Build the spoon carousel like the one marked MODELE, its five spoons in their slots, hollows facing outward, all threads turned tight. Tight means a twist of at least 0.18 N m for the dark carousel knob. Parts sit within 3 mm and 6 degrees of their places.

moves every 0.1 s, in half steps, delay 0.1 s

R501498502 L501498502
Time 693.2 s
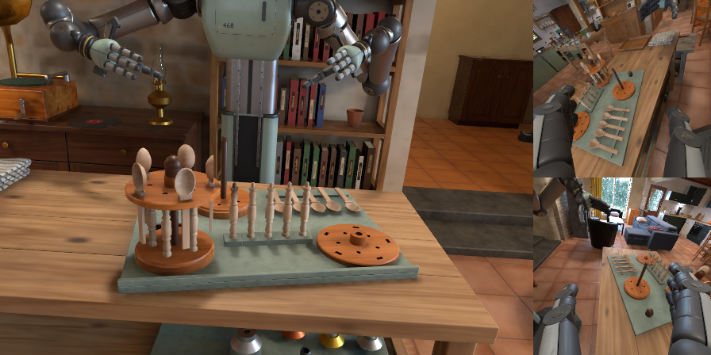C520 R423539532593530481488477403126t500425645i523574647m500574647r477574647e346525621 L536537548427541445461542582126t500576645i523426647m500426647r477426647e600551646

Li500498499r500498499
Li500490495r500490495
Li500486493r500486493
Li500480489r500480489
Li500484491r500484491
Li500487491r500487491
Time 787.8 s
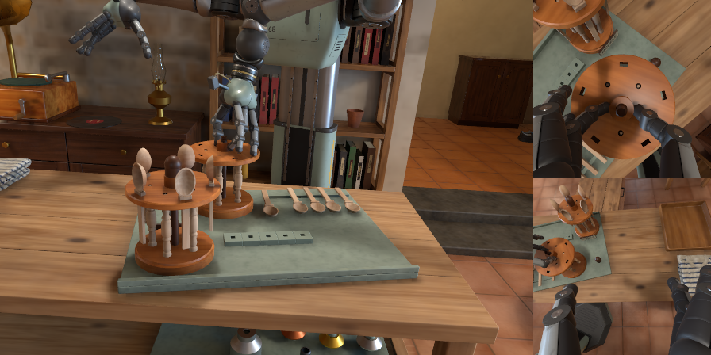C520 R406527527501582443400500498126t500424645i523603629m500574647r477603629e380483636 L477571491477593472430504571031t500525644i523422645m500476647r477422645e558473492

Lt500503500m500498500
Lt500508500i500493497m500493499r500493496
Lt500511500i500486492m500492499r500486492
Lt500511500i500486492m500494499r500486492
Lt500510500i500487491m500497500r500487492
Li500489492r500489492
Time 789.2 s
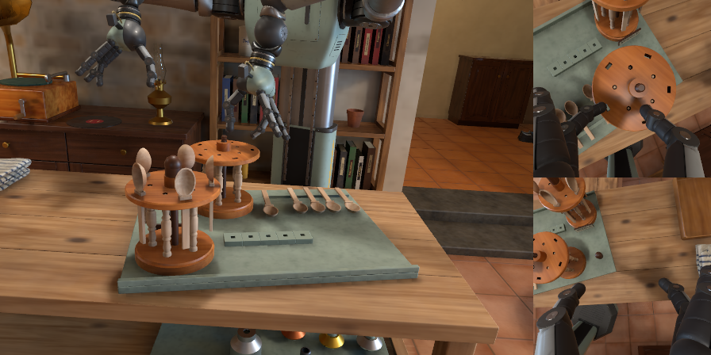C520 R414547513501592460400503504102t500438646i523603629m500558647r477603629e382482604 L492564496477593472407487533046t500534645i523400632m500470646r477400631e573471491

R541582444524506498500t500506500m500489500e539498382 L580504532518428522500t500498500i500497497m500499500r500498498e559490504
R538580442522508498500t500507500m500489500e549508385 L571508529518430524500i500496496m500497500r500497497e557486508
R537582444522508500500t500508500m500489500 L561510528519430526500i500496496m500495501e559504506
R539582444522506500500t500509500m500488500 L545516524521432530500
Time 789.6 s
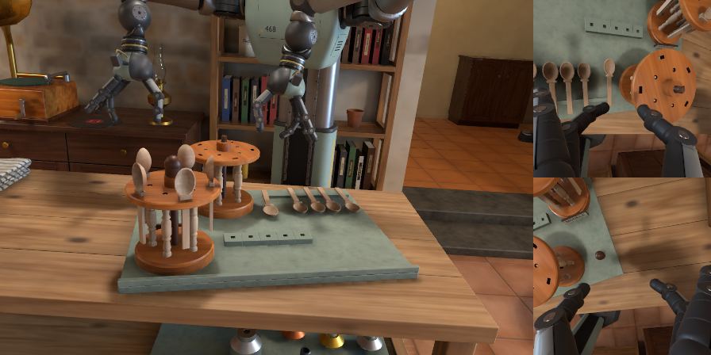C520 R424568499500598479401502511079t500446645i523603629m500543646r477603629e392484579 L510566504475593473410467471043t500532645i523400632m500471646r477400632e587470492

R539580444520506498500t500509500m500488500e576520396 L526524518522436536500r500496496
R537576446520508500500t500509500m500495500e587518401 L504532516522440540500e565572504
R537570452518508500500t500509500m500495500e595526408 L487536513522440542500r500497497e553580507
R547564471514504501500t500509500m500497500e587524427 L479540512521440546500e549578511
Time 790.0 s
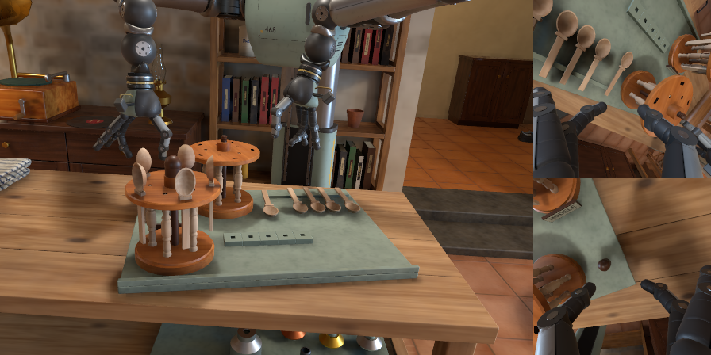C520 R431583488500600493401501516062t500454645i523603629m500534646r477603629e411489557 L512571507464589473440456433044t500532645i523400632m500470646r477400632e600484493

R551552489510504501500t500509500 L475540513521442546500
R539540504t500510500 L474538517521444546500r500497498
R521534510t500505499i500499501m500490498r500499501 L474538517519444546500
R507520509t500501500i500500499m500499500r500500499 L477534512516450541500r500497497
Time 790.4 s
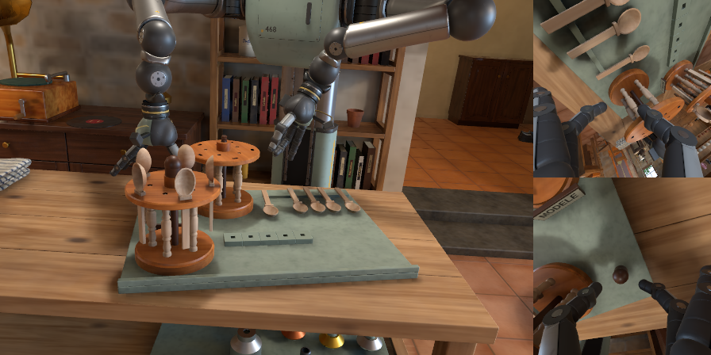C520 R440595485499600500402499518050t500464645i523603629m500531647r477603629e419494551 L507580508448579467493457410044t500532645i523401632m500470646r477400631e610503498

R500506504t500502499i500500499r500500499 L479528510513460533500
Rt500502500i500501499m500504501r500501499 L479524510513464531500e524582538
L479524510513464531500e516594545
Ri500500501r500500501 L481524508511464531500e501604548
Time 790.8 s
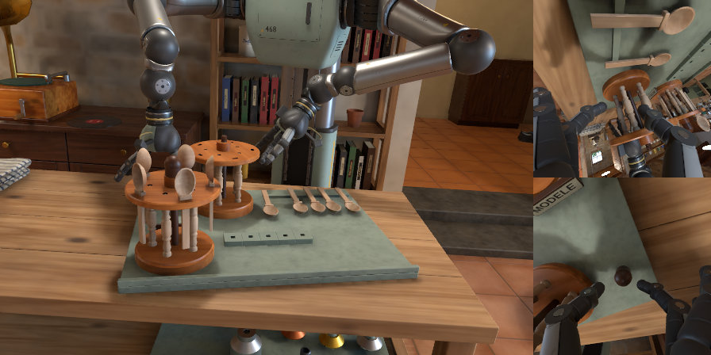C520 R441597485500600500402500518046t500466645i523603628m500530647r477603628e419495551 L502587510442569456537473411044t500532645i523401632m500470646r477397629e615521506

Ri500500501r500500501 L479522508511466531500e485610554
L472526503511462531500e465608552
L463532494511458533500
L456530482509466527500
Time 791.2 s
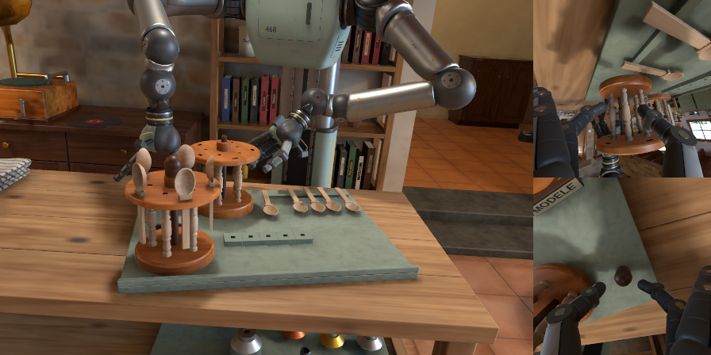C520 R441597486500600500402500518046t500467645i523602630m500530647r477602630e419495551 L497594509443561445565493425044t500532645i523401632m500470646r477397629e609543517

L453522469504480516500
Ri500502498r500502498 L456516462
L462512464
L476506478
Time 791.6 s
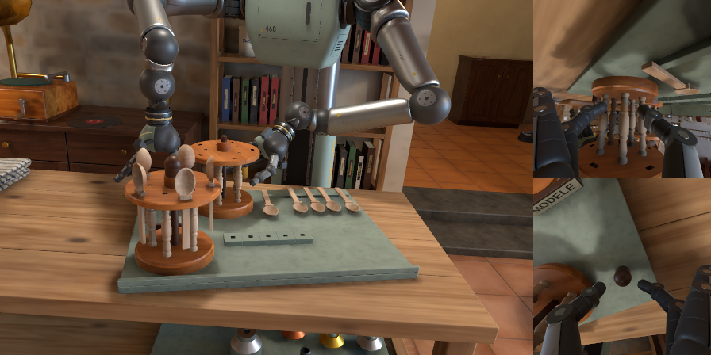C520 R440597486500600500402500518046t500467645i523601631m500530647r477601631e419495550 L489598502444558441572499431044t500532645i523401632m500470646r477397629e601547516

L489500495
hold
L500498504500500500500
hold
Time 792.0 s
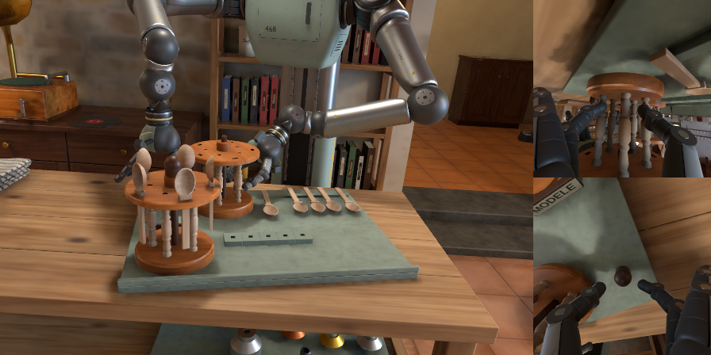C520 R441597486500600500402500518046t500467645i523601631m500530647r477601631e419495551 L487599500444558441572500431044t500532645i523401632m500470646r477397629e601547516

hold
hold
L498498504
L497498506
hold
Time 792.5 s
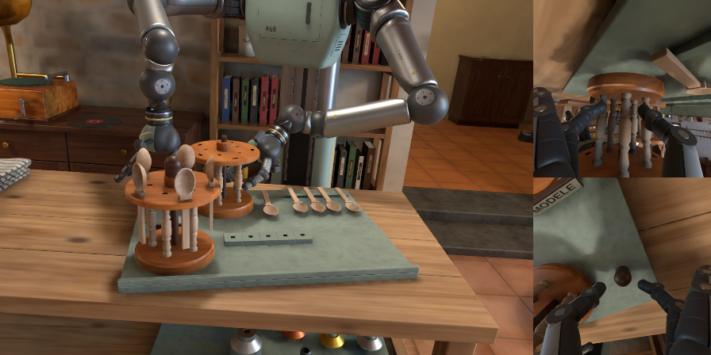C520 R441597486500600500402500518046t500467645i523601631m500530647r477601631e419495551 L487599500444558441572500431044t500532645i523401632m500470646r477397629e600547516

hold
hold
L502506498
L503516492
L505518491
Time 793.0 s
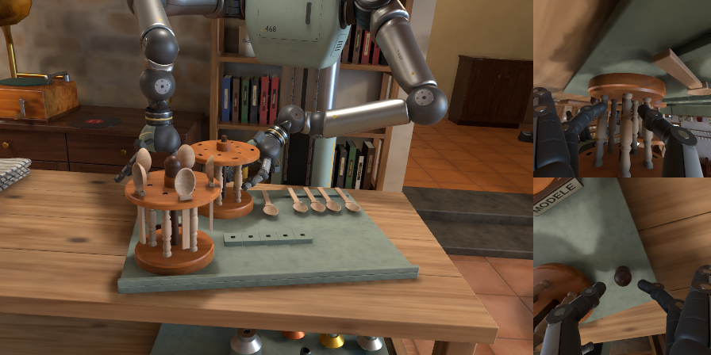C520 R441597486500600500402500518046t500467645i523601631m500530647r477601631e419495551 L487601499444558441572500431044t500532645i523401632m500470646r477397629e601547516

L504512498
L500506502
L498504504
L500504504
